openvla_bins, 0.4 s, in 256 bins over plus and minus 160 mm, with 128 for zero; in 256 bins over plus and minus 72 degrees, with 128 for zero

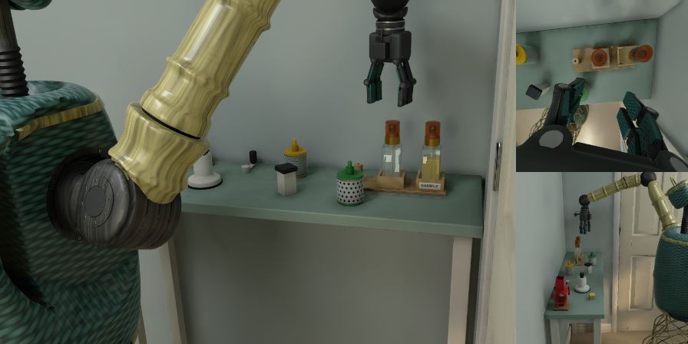R 305 -175 1299, 7 94 34, 74 18 -64, 66. Camera 544, -7 -94 -34

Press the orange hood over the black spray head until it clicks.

done
